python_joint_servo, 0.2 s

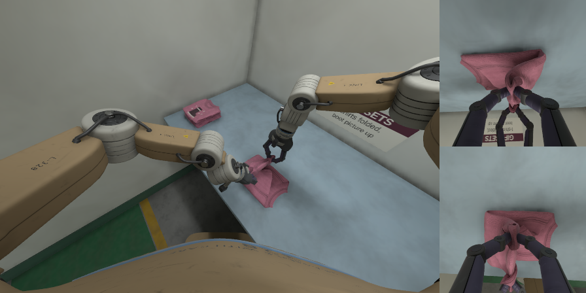R joints 96 20 -119 79 -63 12 -67, 437 -220 101, -3 4 -100, -79 -61 0, 2, tips 0 -9 145, 0 10 145. L joints 76 -6 -103 90 -47 -38 30, 360 -120 100, 37 -46 -81, 79 62 1, 2, tips 0 9 145, 0 -9 146. Torso joints 561. Base. Head 0 52. Camera 91 -4 623, 61 0 -79, 0 -100 0
right.servo_j([1.673, 0.346, -2.072, 1.382, -1.102, 0.211, -1.173])
right.gripper.move(0.002)
right.move_thumb(0.000, -0.009, 0.145)
right.move_index(0.000, 0.010, 0.145)
left.servo_j([1.319, -0.108, -1.798, 1.574, -0.820, -0.659, 0.521])
left.gripper.move(0.002)
left.move_thumb(0.000, 0.009, 0.145)
left.move_index(0.000, -0.009, 0.146)
torso.move(0.561)
base.move(0.000, 0.000, 0.000)
head.move(0.001, 0.908)

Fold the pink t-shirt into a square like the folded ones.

right.servo_j([1.671, 0.335, -2.073, 1.368, -1.104, 0.218, -1.176])
right.gripper.move(0.000)
right.move_thumb(0.000, 0.016, 0.131)
right.move_index(0.000, -0.024, 0.124)
left.servo_j([1.319, -0.101, -1.800, 1.575, -0.813, -0.654, 0.514])
left.gripper.move(0.000)
left.move_thumb(0.000, -0.014, 0.132)
left.move_index(0.000, 0.024, 0.124)
base.move(-0.021, -0.016, 0.000)
